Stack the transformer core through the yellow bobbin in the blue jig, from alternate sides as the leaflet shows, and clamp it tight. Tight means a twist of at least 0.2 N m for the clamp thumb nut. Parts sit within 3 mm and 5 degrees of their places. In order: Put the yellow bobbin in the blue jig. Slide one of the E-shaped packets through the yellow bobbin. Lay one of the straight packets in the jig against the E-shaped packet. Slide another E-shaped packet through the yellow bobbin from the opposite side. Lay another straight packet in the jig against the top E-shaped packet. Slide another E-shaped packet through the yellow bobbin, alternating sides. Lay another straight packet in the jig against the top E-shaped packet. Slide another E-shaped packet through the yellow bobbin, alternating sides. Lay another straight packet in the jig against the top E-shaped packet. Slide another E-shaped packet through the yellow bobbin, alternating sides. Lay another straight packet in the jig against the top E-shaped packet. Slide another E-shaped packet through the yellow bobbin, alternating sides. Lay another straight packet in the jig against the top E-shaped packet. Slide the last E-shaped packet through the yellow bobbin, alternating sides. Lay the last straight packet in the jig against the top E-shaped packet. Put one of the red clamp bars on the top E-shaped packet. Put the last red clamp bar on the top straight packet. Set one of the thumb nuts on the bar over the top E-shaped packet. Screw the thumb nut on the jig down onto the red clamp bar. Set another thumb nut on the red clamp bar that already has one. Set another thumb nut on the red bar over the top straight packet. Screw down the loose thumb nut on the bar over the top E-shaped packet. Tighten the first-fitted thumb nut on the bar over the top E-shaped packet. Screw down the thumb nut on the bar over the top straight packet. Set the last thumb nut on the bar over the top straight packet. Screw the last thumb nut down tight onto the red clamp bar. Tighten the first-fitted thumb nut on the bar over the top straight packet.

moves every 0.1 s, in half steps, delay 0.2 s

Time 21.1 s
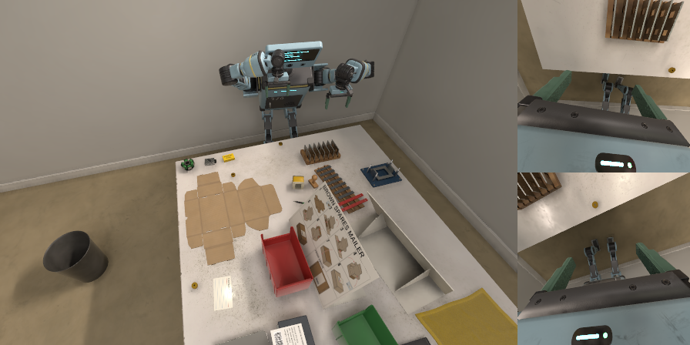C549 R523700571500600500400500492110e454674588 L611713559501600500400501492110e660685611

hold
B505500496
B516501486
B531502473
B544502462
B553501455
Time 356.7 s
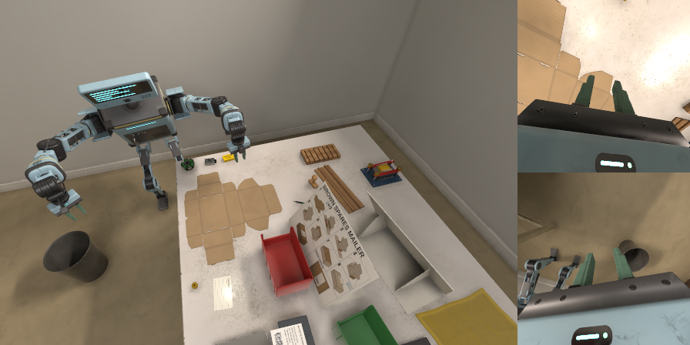C549 R282742402499600499439499421034e246699468 L467742486500600500589500546034e441704556

B498477492
B498479493
B499482493
B499484493
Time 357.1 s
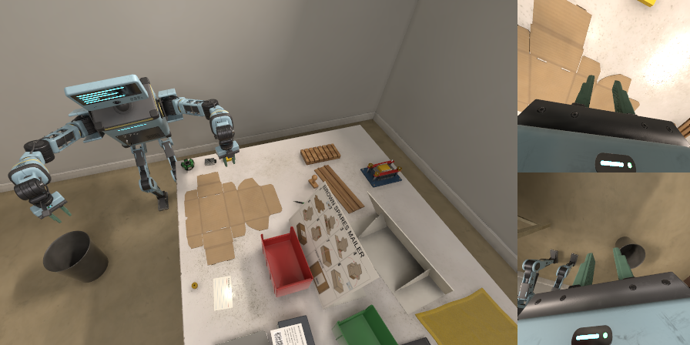C549 R267742400499600499437499422034e232699467 L454742478500600500590500543034e429704549

B499486495
B499488496
B499491497
B499493497
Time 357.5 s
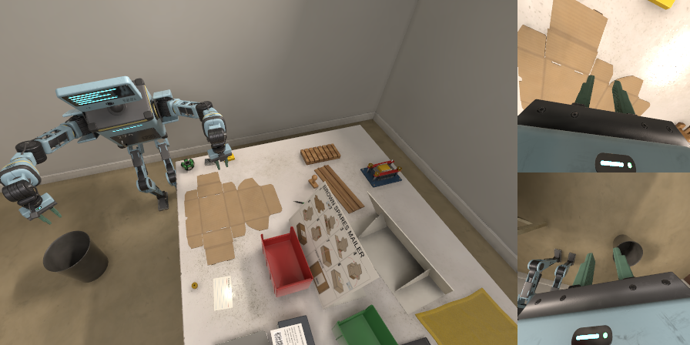C549 R257742398499600499436499423034e223699466 L446742474500600500591500542034e422704545

hold
B500498499
hold
hold
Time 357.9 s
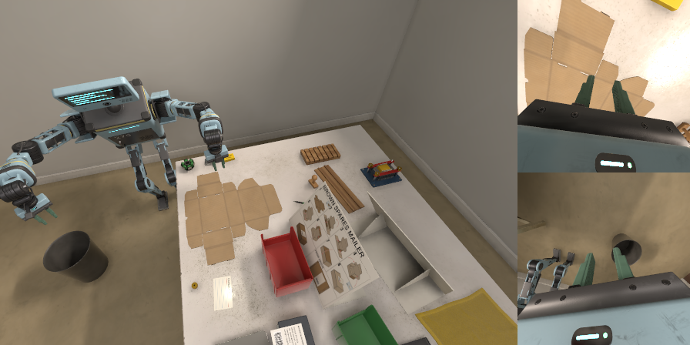C549 R253742398499600499435499424034e219699466 L442742472500600500591500541034e418704543

hold
B502499500
B508498499
B517496497
B527493495
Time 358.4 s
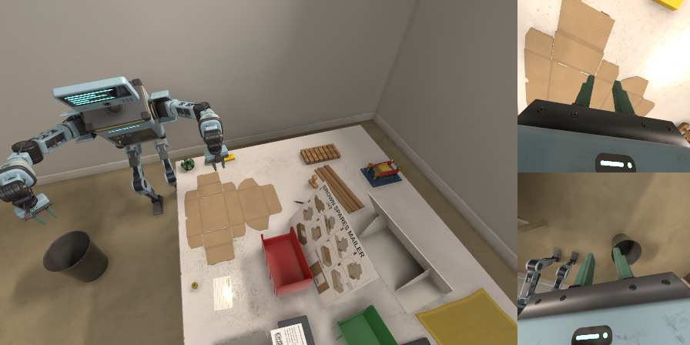C549 R253742398499600499435499424034e218699465 L442742472500600500591500541034e418704543

B535491494
B543489492
B549488491
B555486491
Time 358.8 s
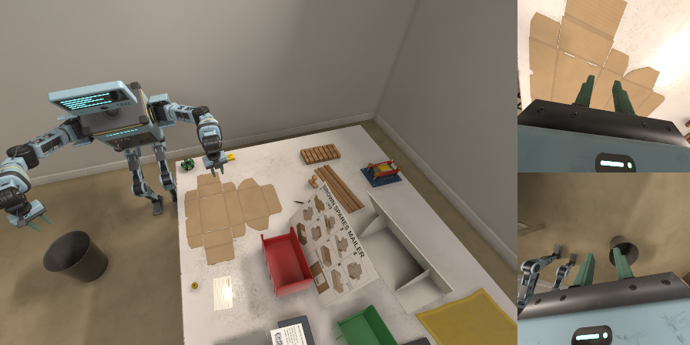C549 R251742387499600499434499425034e217699455 L441742459500600500592500540034e418704530

B560485490
B563484489
B565483488
B566483488
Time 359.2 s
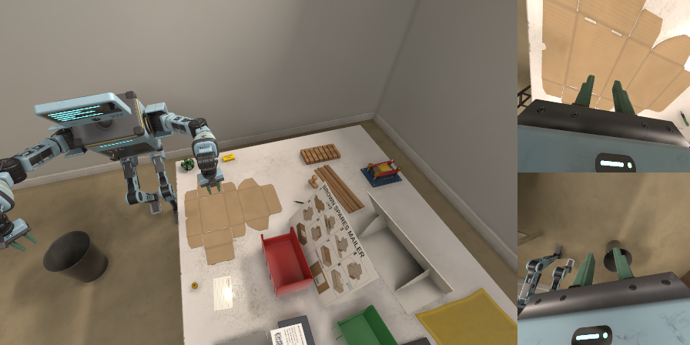C549 R248742367499600499432499426034e215699433 L440742434500600500593500538034e418704501

B565483489
B564483489
B560484489
B556486490
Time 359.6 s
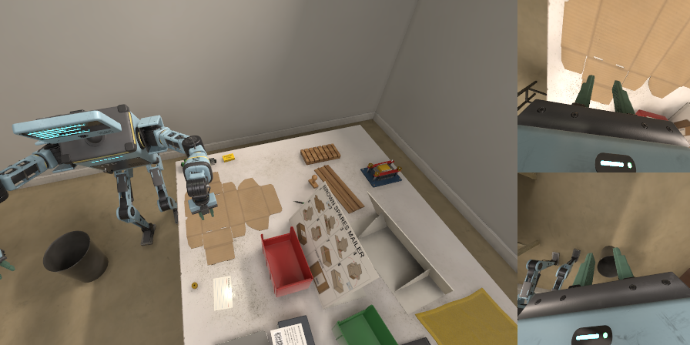C549 R241742338499600500430499429034e212699405 L436742398500600500594500534034e417704466

B551488491
B545489492
B538490493
B529492495
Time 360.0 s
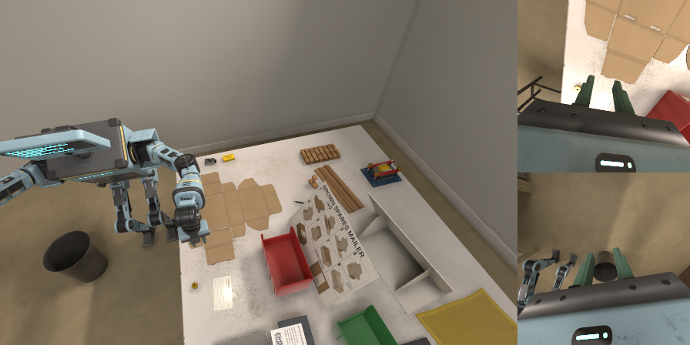C549 R235742310499600500427499431034e208699382 L431742363500600500595500531034e415704437

B520495497
B511498498
hold
hold
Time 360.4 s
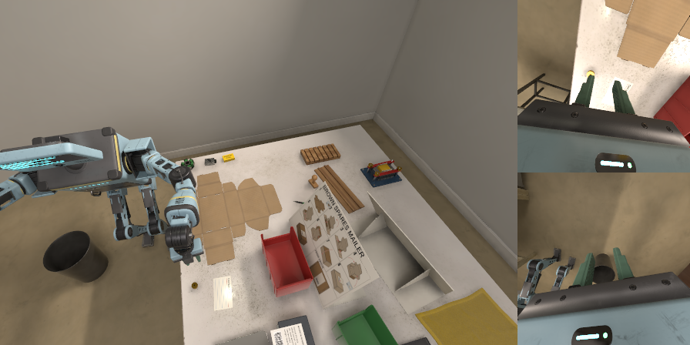C549 R231742297499600500426499432034e205699369 L428742347500600500596500529034e413704420

hold
hold
hold
L500504498500490500510
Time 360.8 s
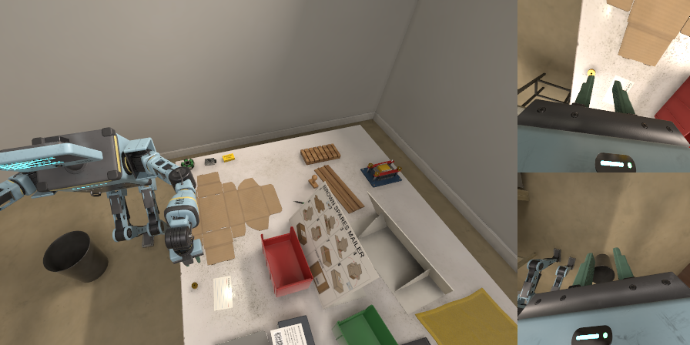C549 R231742297499600500426499433034e205699368 L428742346500600500596500529034e413704419

L498506496500476500500
L496510492500456500500
L497516488500436500500
L497522486500422500500
